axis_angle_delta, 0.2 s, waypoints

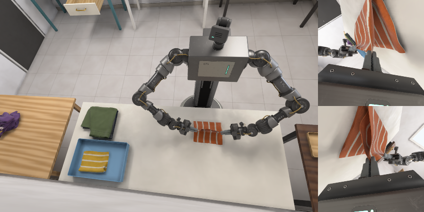R 443 -89 898, 0 87 -50, -74 34 59, 3. L 446 112 898, 3 -87 -49, 72 36 -59, 3. Base. Camera 879 -155 2270, -41 -16 -90, -13 98 -12

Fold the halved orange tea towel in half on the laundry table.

right position: 1.1 -0.1 -1.3; rotation: -0.37 0.81 -0.46 8.6; gripper: 0.0
left position: 1.2 0.1 -1.2; rotation: 0.36 0.82 0.44 8.0; gripper: 0.0
base: 0.0 0.0 0.0
